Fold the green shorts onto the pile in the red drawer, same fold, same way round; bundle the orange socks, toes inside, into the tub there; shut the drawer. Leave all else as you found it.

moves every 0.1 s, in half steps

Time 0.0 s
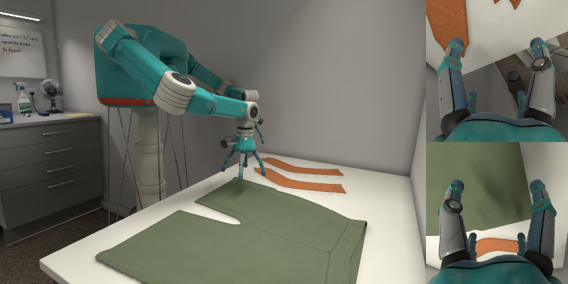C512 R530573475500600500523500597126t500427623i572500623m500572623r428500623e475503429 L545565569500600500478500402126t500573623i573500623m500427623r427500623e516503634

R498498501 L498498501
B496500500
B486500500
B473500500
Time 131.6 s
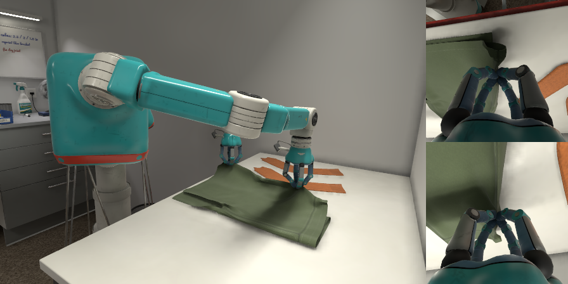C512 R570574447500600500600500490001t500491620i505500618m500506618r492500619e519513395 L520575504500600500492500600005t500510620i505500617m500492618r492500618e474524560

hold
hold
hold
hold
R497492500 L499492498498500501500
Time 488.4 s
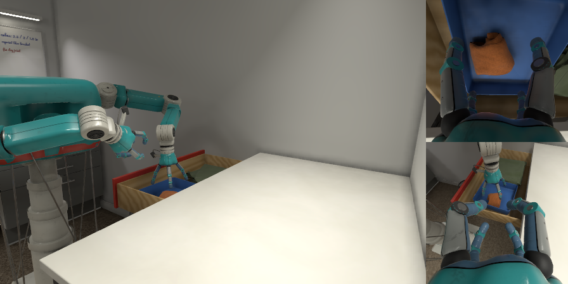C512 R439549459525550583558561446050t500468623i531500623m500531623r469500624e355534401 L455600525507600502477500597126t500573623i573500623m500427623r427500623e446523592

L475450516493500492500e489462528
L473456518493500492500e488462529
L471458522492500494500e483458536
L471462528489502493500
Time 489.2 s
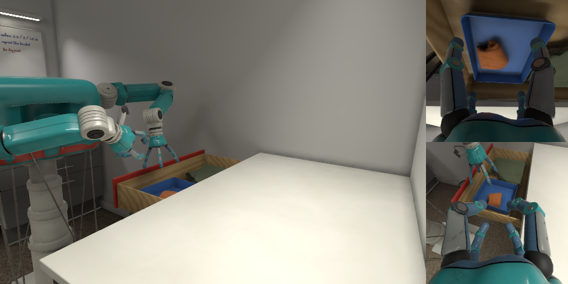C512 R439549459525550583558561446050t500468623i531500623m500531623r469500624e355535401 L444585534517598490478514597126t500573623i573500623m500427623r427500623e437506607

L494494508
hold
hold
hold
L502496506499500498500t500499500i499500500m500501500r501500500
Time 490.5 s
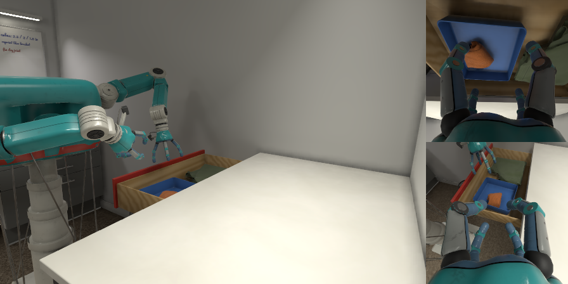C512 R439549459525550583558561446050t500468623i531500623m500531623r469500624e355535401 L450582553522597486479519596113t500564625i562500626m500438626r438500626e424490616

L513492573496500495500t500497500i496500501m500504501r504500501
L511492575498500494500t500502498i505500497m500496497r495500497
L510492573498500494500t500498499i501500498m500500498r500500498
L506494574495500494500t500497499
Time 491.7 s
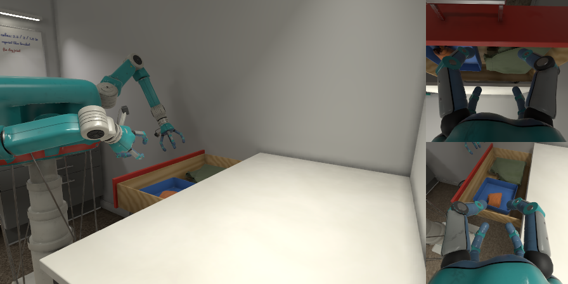C512 R439549459525550583558561446050t500468623i531500623m500531623r469500624e355535401 L448579603547583469488541591092t500552623i554500623m500447623r447500623e389472624

L461502541489500481500t500493500i492500500m500505500r505500500
L458510531486500480500i496500500m500505500r505500500e440534522
L458520525486500480500t500494500i496500500m500505500r505500500e465532517
L469520516490500485500t500495500i495500500m500505500r505500500e502520509
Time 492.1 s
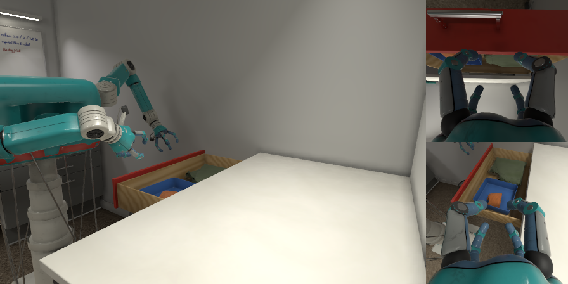C512 R439549460525550583558561446050t500468623i531500623m500531623r469500624e355534401 L439583609558571461495551586079t500544623i549500623m500452623r452500623e377479629

L481514508494500490500t500501500m500505500r505500500e537502500
L485508505495502494500t500498500i495500500m500505500r505500500e595484485
L485512507495500494500i498500500m500502500r502500500e638490474
L487520509496496493500t500492499i491500499m500509499r509500499e621514478
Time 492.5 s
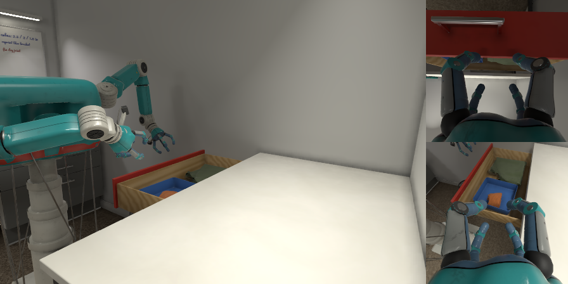C512 R439549459525550583558561446050t500468623i531500623m500531623r469500624e355535401 L436586610562567459498554584072t500542623i544500623m500457623r457500623e395477626

L487518509496496493500t500498500i497500500m500503500r503500500e576532490
L479524510492500488500t500499500m500501500r501500500e590560489
L474538509487500482500t500499500i499500500m500500501r500500501e615602483
L477548507486498480500t500497500i496500500m500503500r504500500e602634478
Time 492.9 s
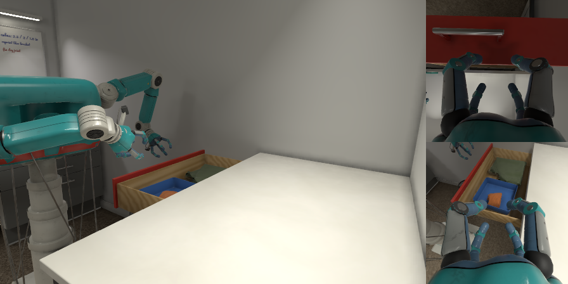C512 R439550459525550583558561446050t500468623i531500623m500531623r469500624e355534401 L432593612568557455503559580066t500539623i540500623m500460623r460500623e416491623

L480550498486498478500t500492499i488500498m500512498r512500498e564640485
Re501500502 L480550483485500476500t500498500i496500500m500504500r504500500e530630492
L470556468485498479500t500491498i488500497m500512497r512500497e500622500
L469556458487498482500t500502501i504500501m500496501r496500501e487604500
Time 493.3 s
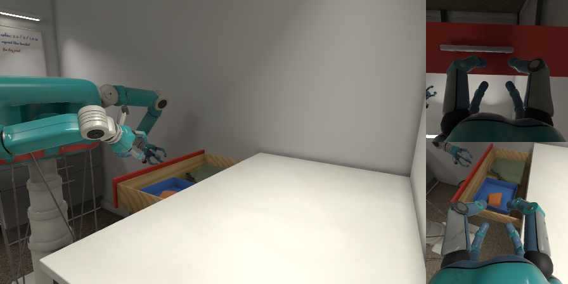C512 R439549460525550583558561446050t500468623i531500623m500531623r469500624e355534401 L428604607576541450513566574049t500532622i531500622m500469622r469500622e424519621

L471552457490498482500m500496501e476590502
L477544461493498485500t500505501e470570505
L490534469495500491500e475544505
L505522475496500495500i501500500e487520503
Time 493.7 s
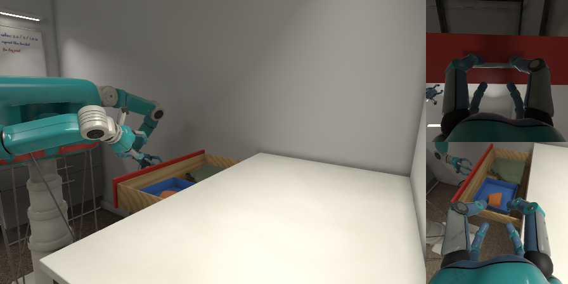C512 R439549460525550583558561446050t500468623i531500623m500531623r469500624e355535401 L424613600580531448519568570059t500536623i537500623m500464623r464500623e418534622

L513514475e491506505
L516508481e497498503
L512506487e502500499
L509502492
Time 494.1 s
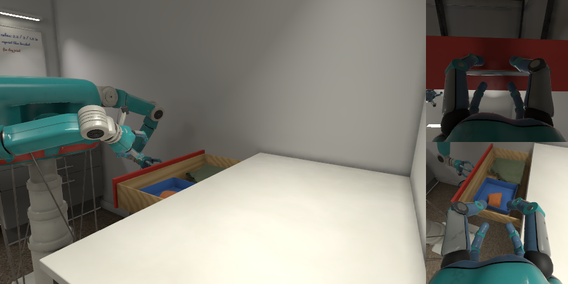C512 R439549459525550583558561446050t500468623i531500623m500531623r469500624e355535401 L427616596580530448519569570059t500537623i537500623m500464623r463500623e417535622

hold
hold
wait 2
L508496493
L518496487
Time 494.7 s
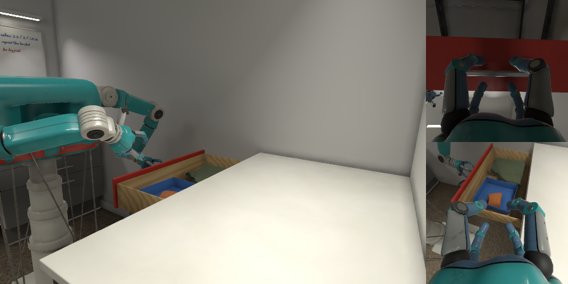C512 R439549459525550583558561446050t500468623i531500623m500531623r469500624e355535401 L428616595580530448519569570059t500537623i537500623m500464623r463500623e418535622

L524496485
L522498486501500502500
L518498487
L515498490
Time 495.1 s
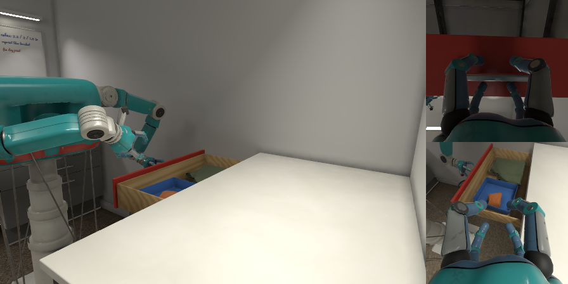C512 R439549459525550583558561446050t500468623i531500623m500531623r469500624e355535401 L433615592580531449519569570059t500537623i537500623m500464623r463500623e420533621

L512498492
L509498495
L510496494
L512496492
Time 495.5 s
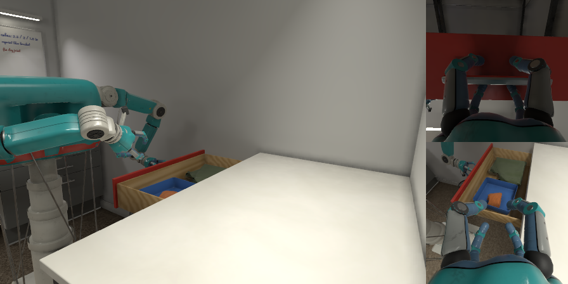C512 R439549459525550583558561446050t500468623i531500623m500531623r469500624e355535401 L435615590580531449519569570059t500537623i537500623m500464623r463500623e421532621

L516498489
L525498484
L536498477
L542498475m500499501
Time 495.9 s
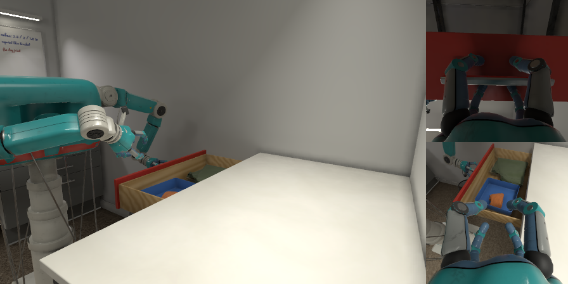C512 R439549460525550583558561446050t500468623i531500623m500531623r469500624e355535401 L439615588580531448519569570059t500537623i537500623m500464623r463500623e422531620

L546498471
L551498467m500498501
L558498463500500500500e523492483
L561498461e523496480
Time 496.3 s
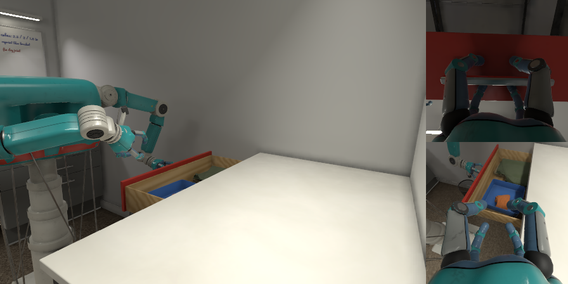C512 R439549460525550583558561446050t500468623i531500623m500531623r469500624e355535401 L449615582580531448519569570059t500537623i537500623m500464623r463500623e425530618

L564498461e521494482
L566498460
L567498458500500500500
L567498458m500498501
